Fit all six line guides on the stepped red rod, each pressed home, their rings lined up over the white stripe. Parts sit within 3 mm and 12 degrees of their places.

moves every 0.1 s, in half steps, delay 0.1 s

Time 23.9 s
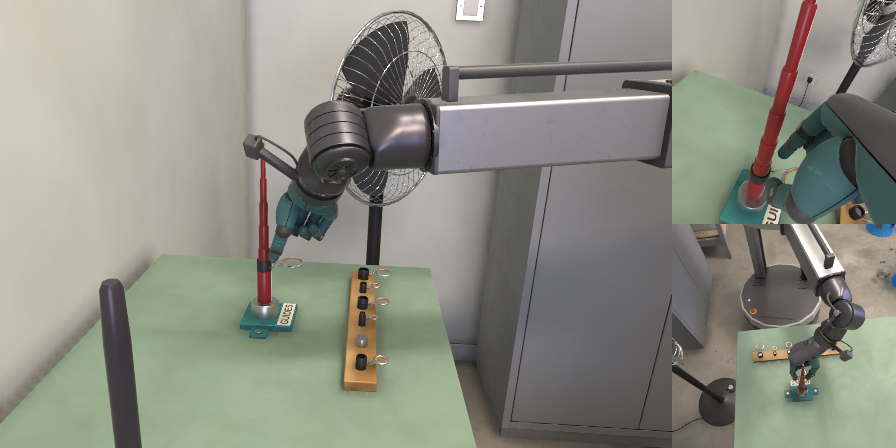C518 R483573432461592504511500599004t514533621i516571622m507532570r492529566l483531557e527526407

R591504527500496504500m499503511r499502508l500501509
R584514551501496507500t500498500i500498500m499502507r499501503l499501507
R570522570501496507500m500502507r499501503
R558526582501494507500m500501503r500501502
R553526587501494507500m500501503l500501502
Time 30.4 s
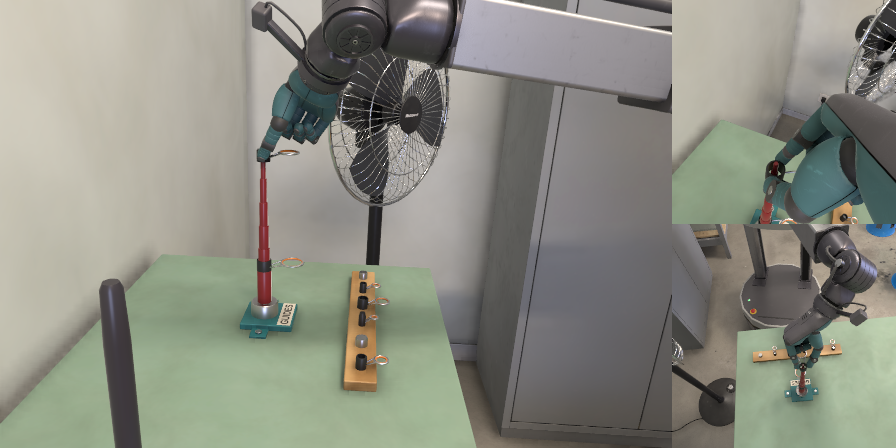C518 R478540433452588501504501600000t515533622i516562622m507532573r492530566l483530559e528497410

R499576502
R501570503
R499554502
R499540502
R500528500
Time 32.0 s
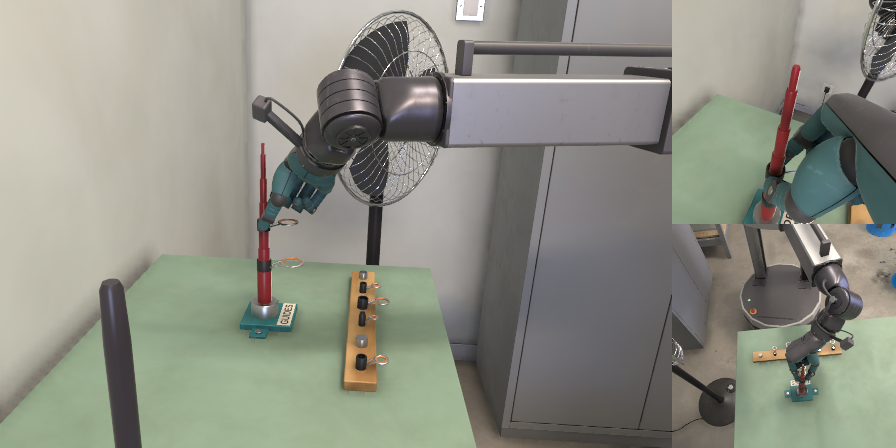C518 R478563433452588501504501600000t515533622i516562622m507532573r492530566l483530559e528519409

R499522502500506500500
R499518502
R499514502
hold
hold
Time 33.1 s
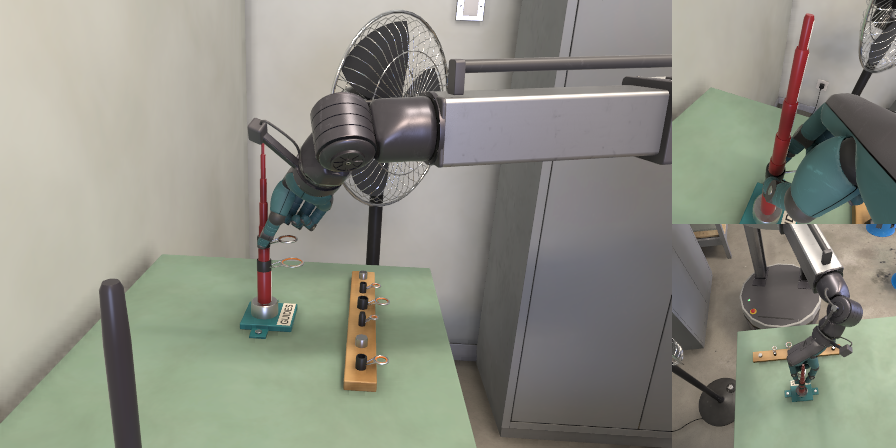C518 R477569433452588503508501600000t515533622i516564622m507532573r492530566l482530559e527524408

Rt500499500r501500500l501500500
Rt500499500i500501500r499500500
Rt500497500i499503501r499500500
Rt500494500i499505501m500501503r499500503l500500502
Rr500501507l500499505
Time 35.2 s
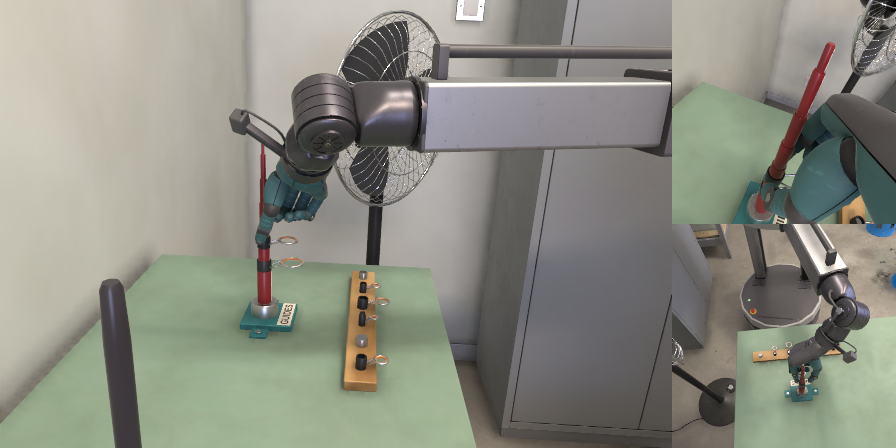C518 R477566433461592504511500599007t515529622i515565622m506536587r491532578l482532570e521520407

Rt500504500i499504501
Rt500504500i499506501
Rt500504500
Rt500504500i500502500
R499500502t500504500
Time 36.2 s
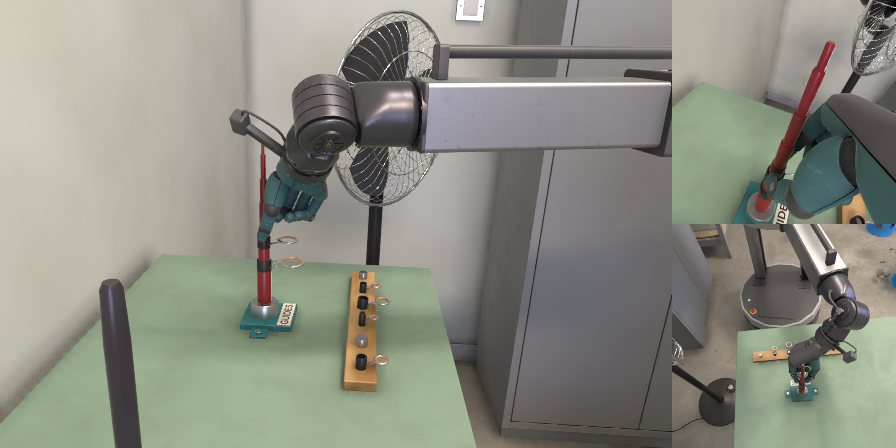C518 R477566433461592504511500599000t515538621i516564622m506536586r491531578l482532569e521520407

Rt505532481i506469487m500498496r500499496
Rt505531482m500498496r500499496l502499496
Rm500498496r500499496l501499496
Rm500499496r500499496
Rm501499496r500499496l501500496
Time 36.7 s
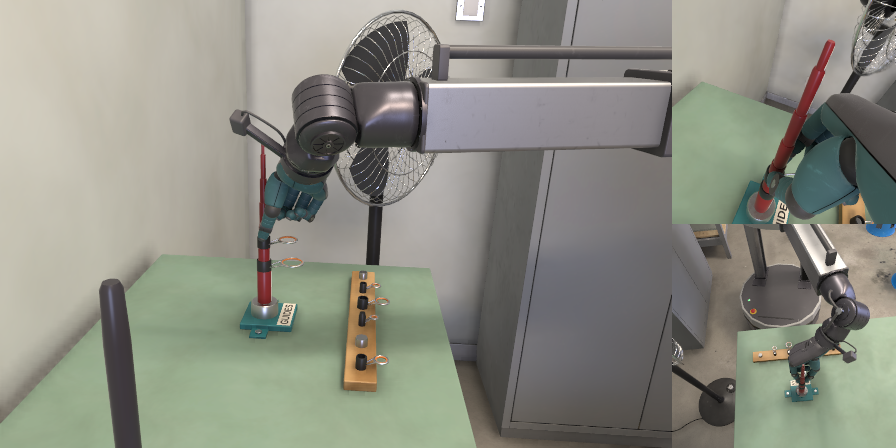C518 R477567433461592504511500599000t515539621i516562622m506534581r492530572l483530563e521520407

Rm501499496r500499496
Rm500499496r500499496
Rm500499496r500499496l500500498
Rm500499496r500500496
Rm500499496r500500496l500501498
Rm500499496
hold
Rt506531481m500500497r500500497
hold
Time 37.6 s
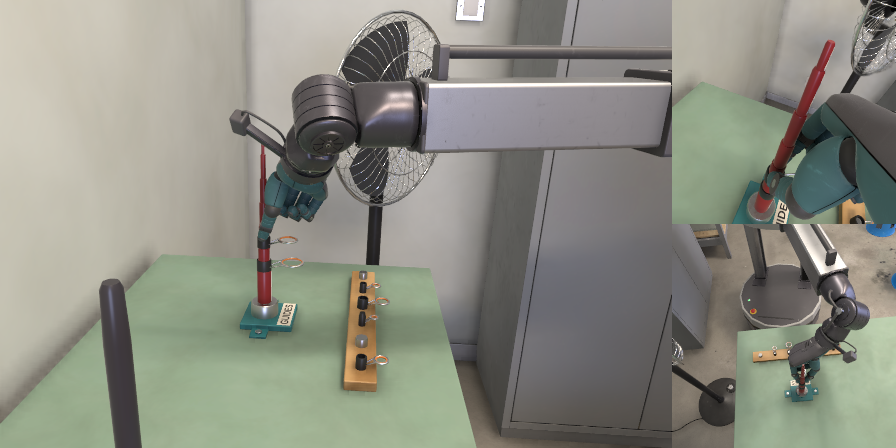C518 R477567433461592504511500599000t515539621i516562622m507532571r492529565l483531556e521520407

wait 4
R500506500
R498512499
R498516499
R496520498
R496520498t505530483i506469487
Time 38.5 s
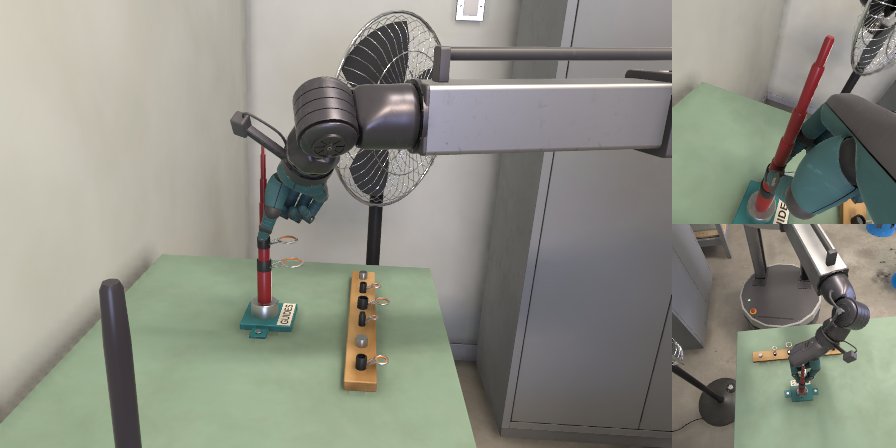C518 R477567432460592504511500599000t516540620i516562622m507532570r492529564l483531556e521521407

hold
hold
R496524498
R496528498
R496532498
R496534500
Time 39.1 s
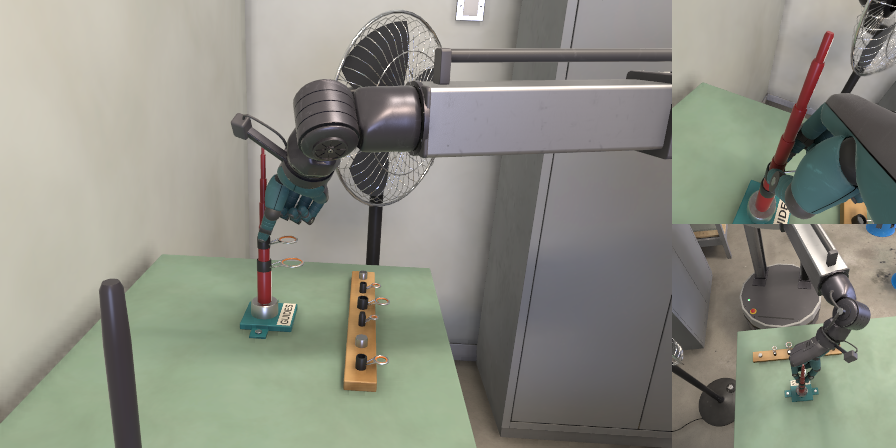C518 R477567432460592505511499599000t516541620i516563622m507532570r492529564l483531556e521522407

R494534499
hold
hold
R494538499
R492542498
hold
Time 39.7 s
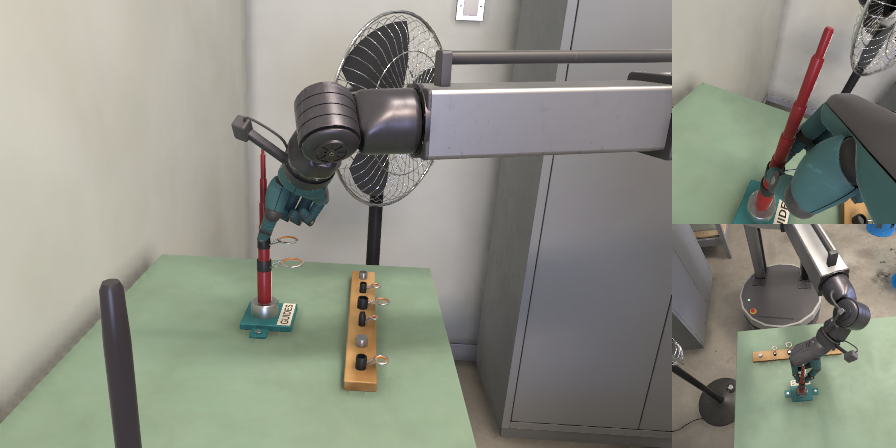C518 R477568432460591505511499599000t518542619i516564622m507532570r492529564l483531556e521522406

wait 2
R493538501t501521489i505472490m500500499
R492536503t501517492i504477493
Rt500514495i503481495
R494534504t499511496i503483496
Rt499508498i502485497
R495526506
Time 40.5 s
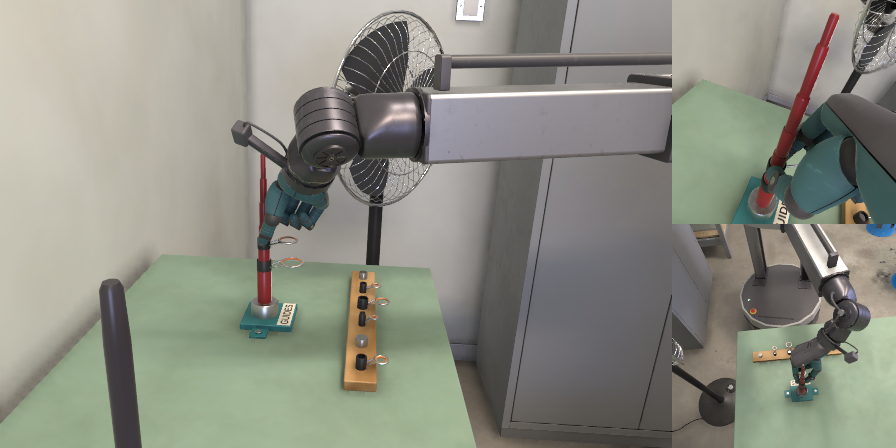C518 R477569431460592505511499599000t518542618i515568623m507532570r492529564l483531556e521524406

Rt499507498i502485497
R496524509t499507498i501485497
R497510505i501488498
R497506505t503510497i501490498
R498504504i501491498
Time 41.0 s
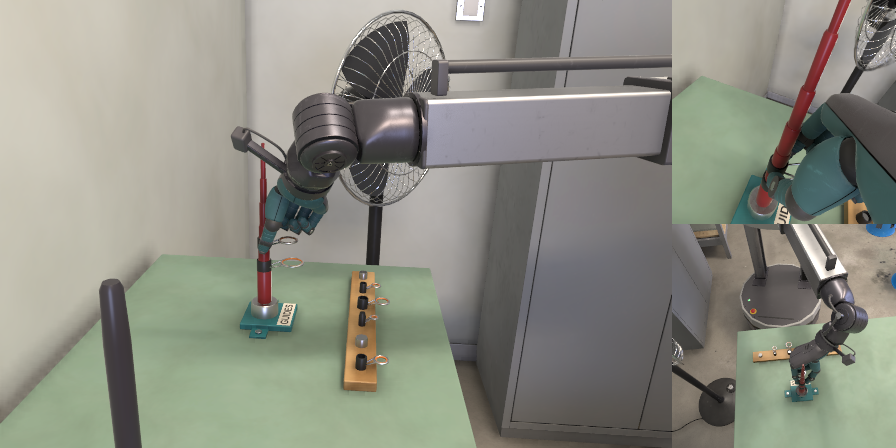C518 R477571432461592504511500599000t515538620i515566623m507532569r492529564l483531556e521525407

R498500504i501492498
R496496503
R496492503
R498490504
R498488504t505513495i501493499
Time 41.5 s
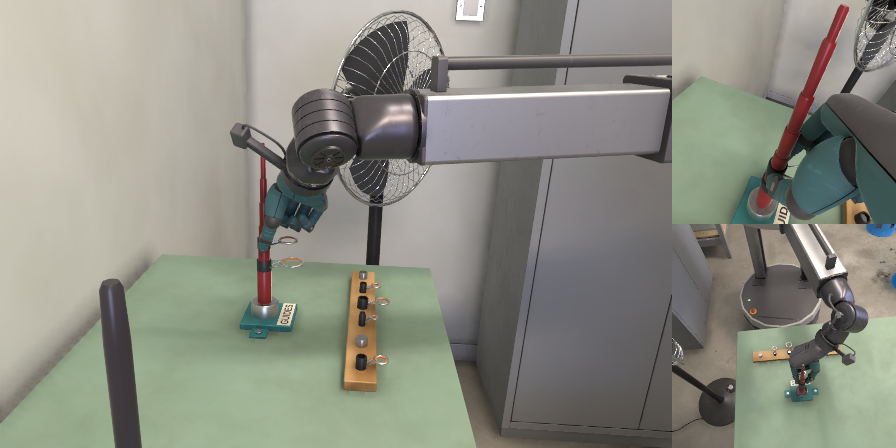C518 R477570432461592504511500599000t514537621i515566623m507532569r492529564l483531556e521523407

hold
R499492502
Rt506514494
hold
Rt505511496i501495499r500500499
R499496502t501504499i500498500
R499498502t500499500i500501500r499500500l500500499
Rr499500500l500500499
R501496503t501499500i500501500r500500499l500500501
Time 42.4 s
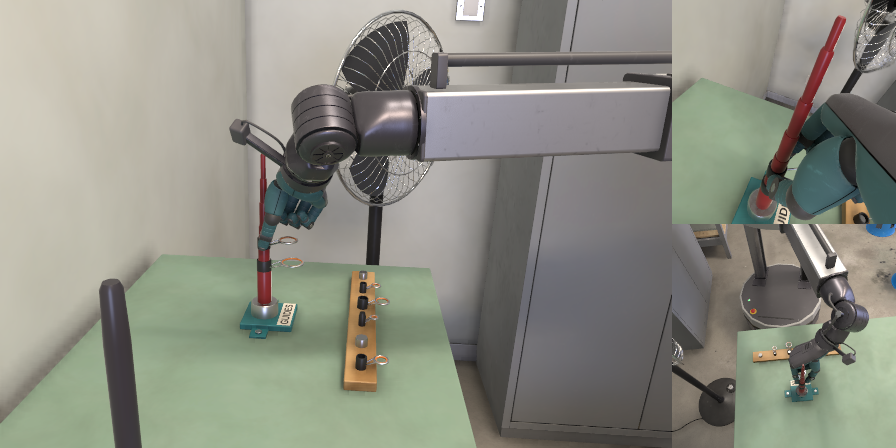C518 R477569432461592504511500599000t513536622i515567623m507532569r492529564l483531555e521522407

R502492501t501499500i500501500r501500500l500500501
R505490503t501497500i500503500
R513484502t501493500i500505500m500500504r500500503l500500502
R524480501t501492500i500503500m500501507l500500508
R546478498i500501500m499502512r499501509l500500510
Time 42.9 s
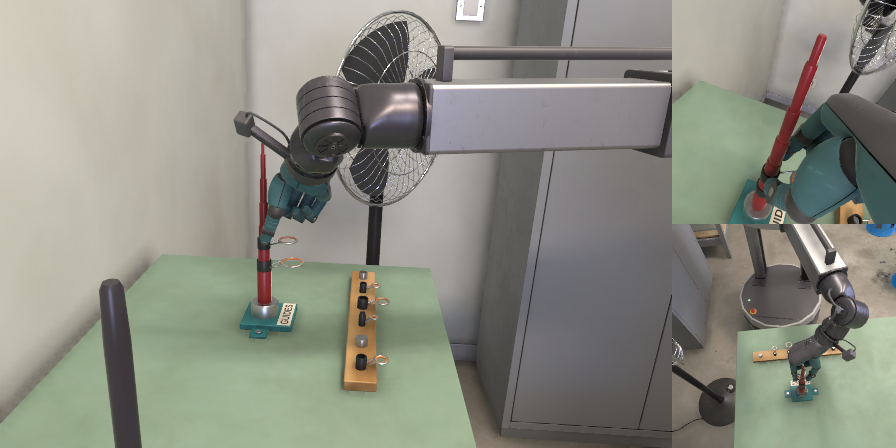C518 R479566432461592504511500599005t514531622i515570623m507532571r492528566l483531557e523520407

R565484499i500498500r499501506l500501510
R583502503501498503500m500502506r499501504
R591522509501496507500m500502504r500501503
R590542516500494509500m500501503r500501503
R584556519500494509500m500501504r500501503l500501502
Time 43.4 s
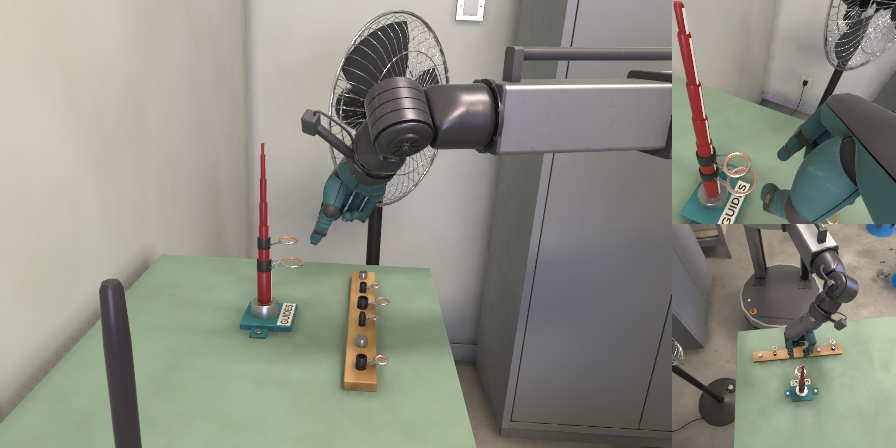C518 R498567433457590504509500600010t515527622i515569623m506535583r492530575l482532567e542520408

R576566522500494509500m500501503l500501502
R569568523500494509500
R552566517501496507500l500500502
R534560512500498504500
R516546508
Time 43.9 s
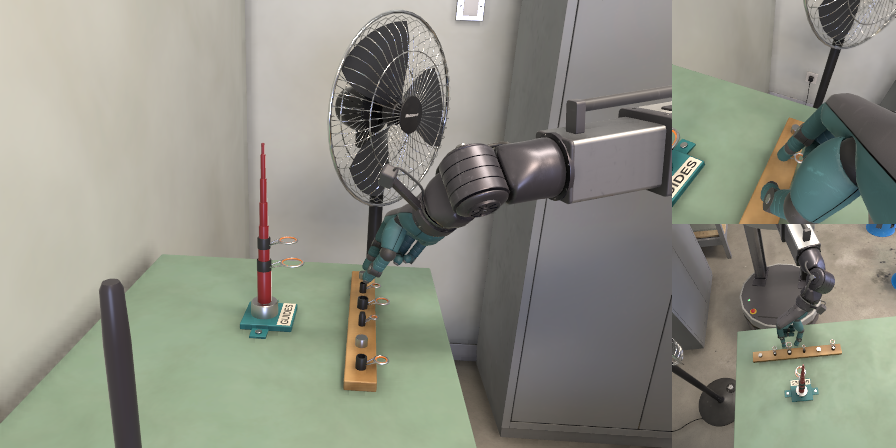C518 R515583437450587502504500600011t515527622i515569623m506536586r492531578l482532569e565535414

R506530505
R501516503
hold
hold
hold
R493514501t500503500i500495499
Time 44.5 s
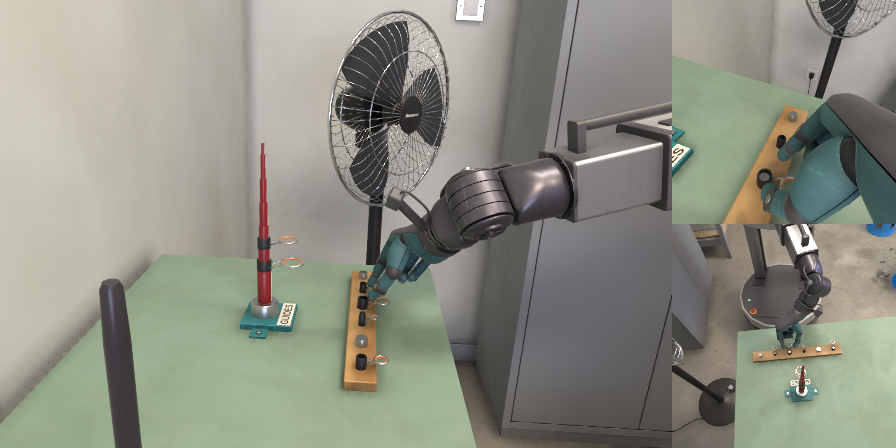C518 R517589438450586501504500600011t515527622i515569623m506536586r492531578l482532570e568541414

R484528501500502500500t500504500i500493499
R484528501500504500500t500504500i500495499
R487520503t500504500i500499500
R494510504t500504500
R496504503
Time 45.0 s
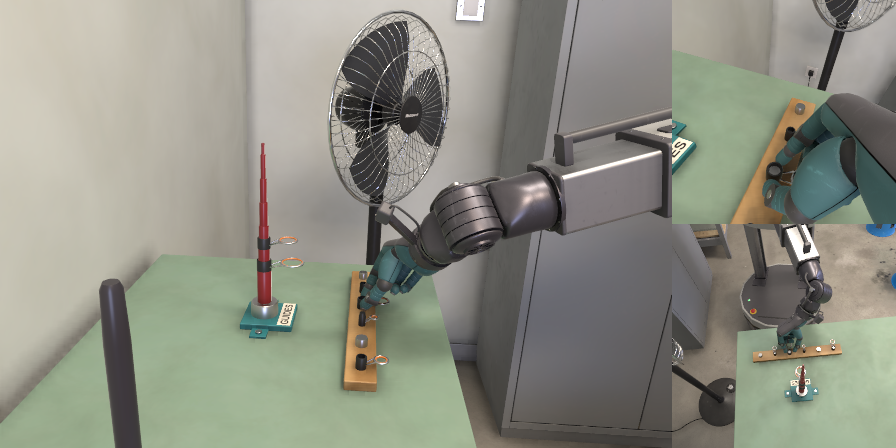C518 R514594438450586502505500600004t515531622i516563622m506536586r492531578l482532570e565546414

Rt500504500i500499500
Rt500504500
Ri501497499
Rt500501500i500498500
Rt501507497i501493499m500499498r500500498l501500499
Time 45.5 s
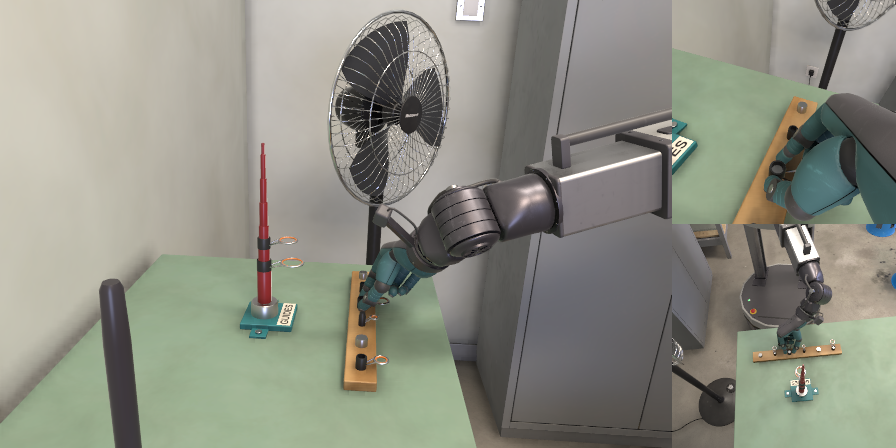C518 R514594438450586502505500600000t515535622i516564622m506536586r492531578l482532570e564546414

Rt502513495i502488498m500498496r500499496l501499496
Rt501515494i502485496m500498496l502499496
Rt501516494i502485496m500498496r500499496l502499496
Rm500498496r500499496l502500496
Rm500499496r500499496l501499496
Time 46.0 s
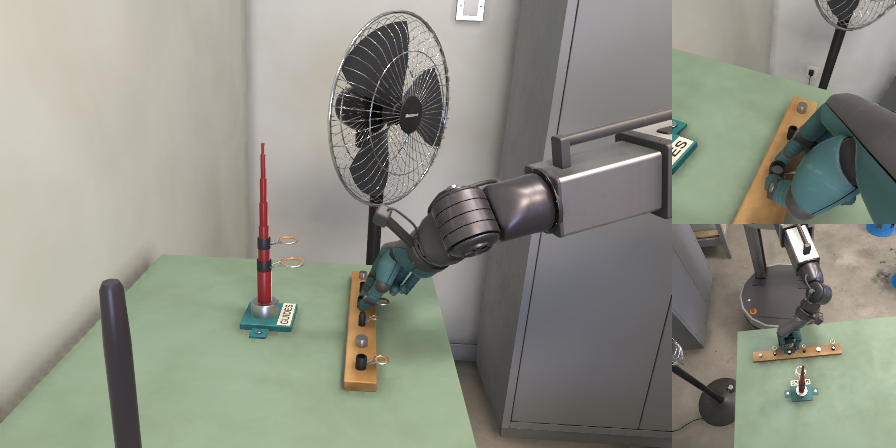C518 R514594438450586502505500600000t515536622i516562622m506534582r492530574l483531566e564546414

Rm500499496r500499496l501499496
Rt502515494m500499496r500499496l500499496
Rm500499496r500499496
R499492502m500499496r500499496l500500498
R499478502m500499496r500499496l501501498
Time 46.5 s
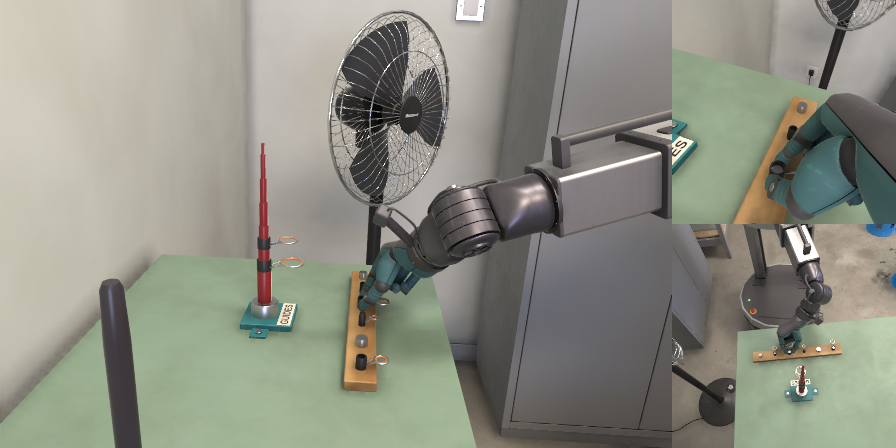C518 R514594438450586502505500600000t515536622i516562622m507532576r492528568l483530559e564546414

R497450501
R495424502m500500497r500500497l500501499
R485408499
R475404497
R463404493m500501498r500501498
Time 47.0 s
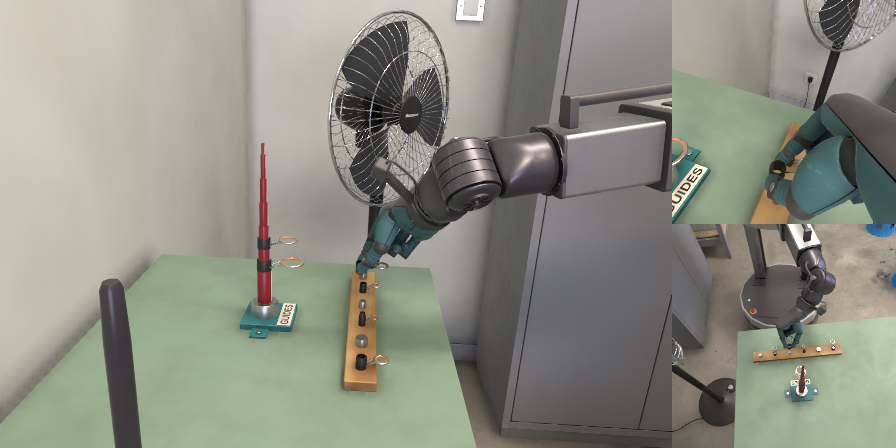C518 R512577437450587502505501600000t515536622i516562622m507532571r492528565l483531557e563534414

R457404492
R453406490500498500500
R453408490
R453408490
R451408491
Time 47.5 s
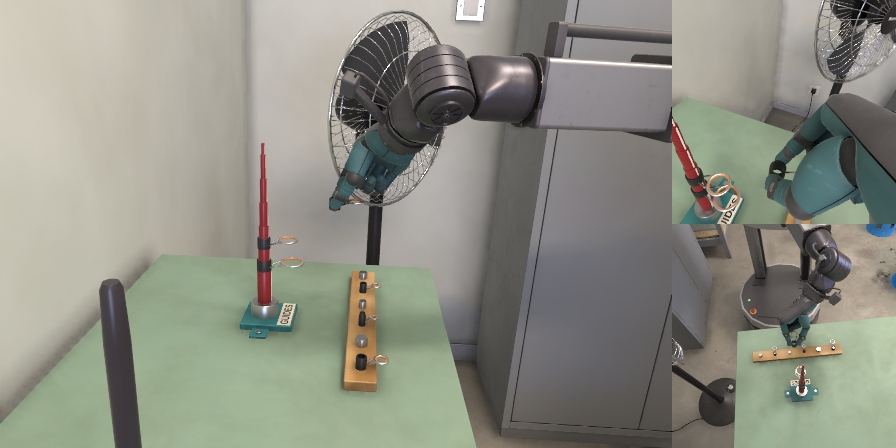C518 R501552435450587502504500600000t515536622i516562622m507533570r492529564l483531557e553513411

R448410492
R445416495
R444434497
R447456498
R459476502
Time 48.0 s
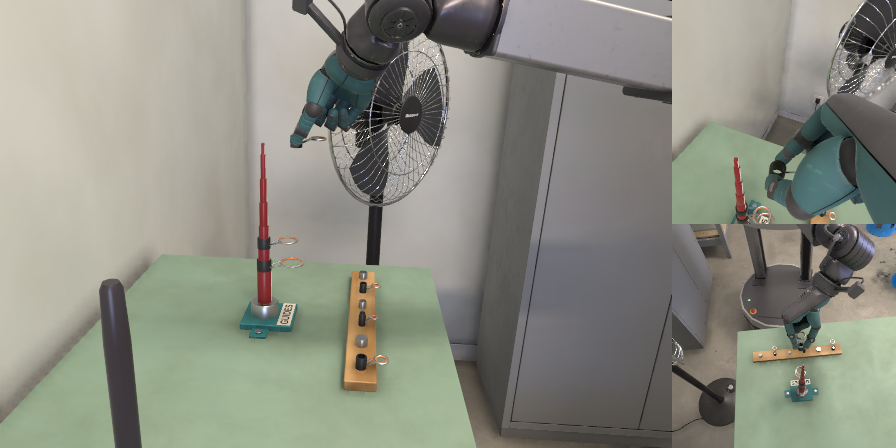C518 R487532432450587502504500600000t515536622i516562622m507533570r492529564l483531557e539494409

R471486504
R485492504
hold
hold
hold
R492502503500492500500
